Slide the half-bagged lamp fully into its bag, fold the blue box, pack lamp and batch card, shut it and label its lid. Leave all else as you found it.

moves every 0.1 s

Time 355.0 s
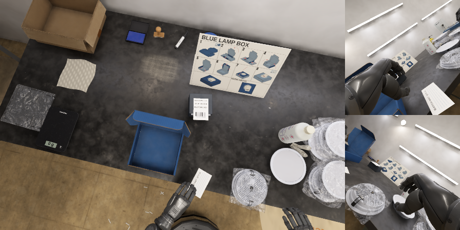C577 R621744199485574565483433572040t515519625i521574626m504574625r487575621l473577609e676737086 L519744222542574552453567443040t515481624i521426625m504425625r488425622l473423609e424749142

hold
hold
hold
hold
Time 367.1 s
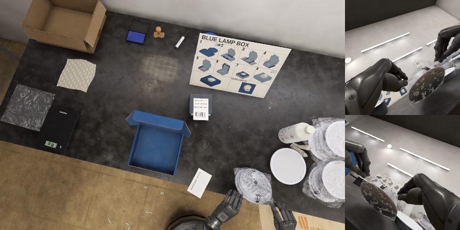C577 R613752207480540590492408539000t514542626i521552626m502547626r487547622l473549609e648776083 L576752216561539569474592471000t516460625i522449626m503455625r488453621l472451609e486790132

R501491506500501500500 L500492506499500500500
R503484512 L502485512499499500500
R504480517499502499500 L504480516499499501500
R504482517 L504482517499499501500
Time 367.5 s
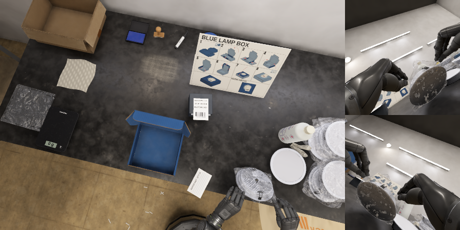C577 R614747212482540590492409540000t514542626i521552626m502547626r487547622l473549609e650774088 L577747221560540569474591469000t516460625i522449626m503455625r488453621l472451609e488789137

R503482517498502499500 L504482518499499501500
R504483518 L504483518499498501500
R504483519499501500500 L504483518
R504484519499501500500 L504484518
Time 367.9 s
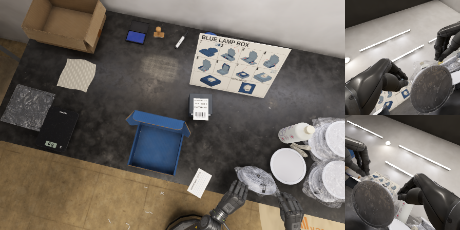C577 R616741219483542589492409541000t514542626i521552626m502547626r487547622l473549609e655769098 L579741229558542570473591468000t516460625i522449626m503455625r488453621l472451609e491785146

R504485519 L504486519499499500500
R504485519499500499500e510483521 L504486520
R504485518499500500500e511481521 L504484519499500501500e503485525
R504483517499501500500e510481520 L503483518499500501500e502484525
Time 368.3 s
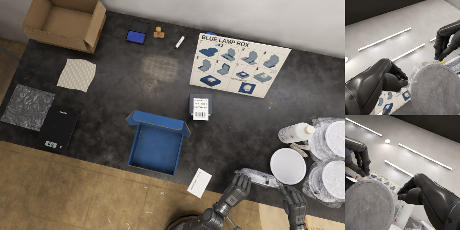C577 R618736227484544588492410543000t514542626i521552626m502547626r487547622l473549609e658763106 L581736237557544569472590466000t516460625i522449626m503455624r488453621l472451609e493780155

R503483514499501500500e507485517 L502482514499499501500e503486521
R501482510499501499500e506486515 L502483510e506488515
R501485506e504488510 L501485506
R500487504e503491508 L500488504500499500500
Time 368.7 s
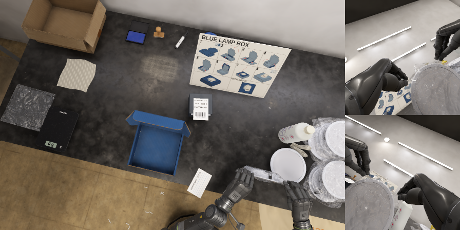C577 R619730231485545588492411544000t514542626i521552626m502547626r487547622l473549609e661757112 L582730241556545569472589465000t516460625i522449626m503455625r488453621l472451609e495775162

R500489503499500500500 L500490502
R499492502 L500492502
R500493501500501500500 L499493501500500500500
hold
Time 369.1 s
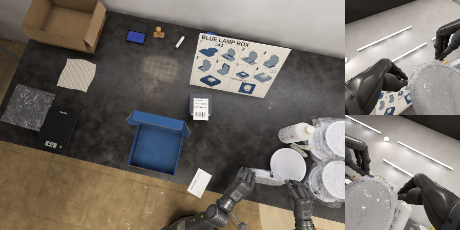C577 R620728232485546588493411545000t514542626i521552626m502547626r487547622l473549609e662755114 L582728242556545570472589465000t516460625i522449626m503455624r488453621l472451609e496774164

hold
L499499499
hold
hold
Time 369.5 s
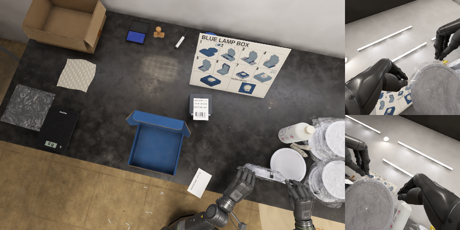C577 R620728232486546588493411545000t514542626i521552626m502547626r487547622l473549609e662755114 L582728242556545570472589465000t516460625i522449626m503455625r488453621l472451609e496774164

hold
R498498498 L498497498
hold
hold
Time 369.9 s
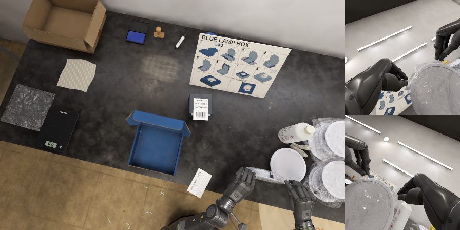C577 R619728232486545588493411545000t514542626i521552626m502547626r487547622l473549609e662755114 L582727242556545570472589465000t516460625i522449626m503455625r488453621l472451609e496774164

hold
hold
L499499499
hold
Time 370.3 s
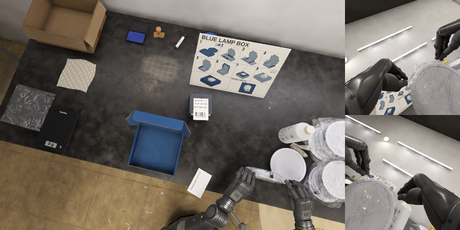C577 R619728232486546588493411545000t514542626i521552626m502547626r487547622l473549609e662755114 L582727242556545570472589465000t516460625i522449626m503455625r488453621l472451609e496774164

hold
hold
hold
hold
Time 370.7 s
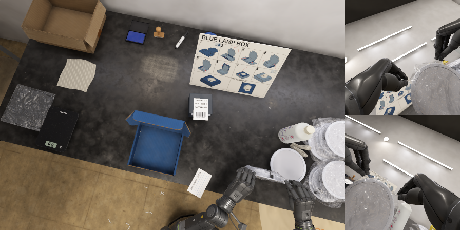C577 R619728232486546588493411545000t514542626i521552626m502547626r487547622l473549609e662755114 L582728242556545570472589465000t516460625i522449626m503455625r488453621l472451609e496774164

hold
hold
hold
hold
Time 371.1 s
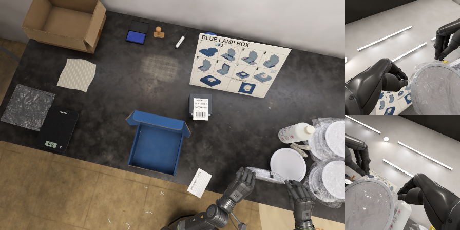C577 R619728232486545588493411545000t514542626i521552626m502547626r487547622l473549609e662755114 L582728242556545570472589465000t516460625i522449626m503455625r488453621l472451609e496774164

hold
hold
hold
R490492498 L490492498500499500500
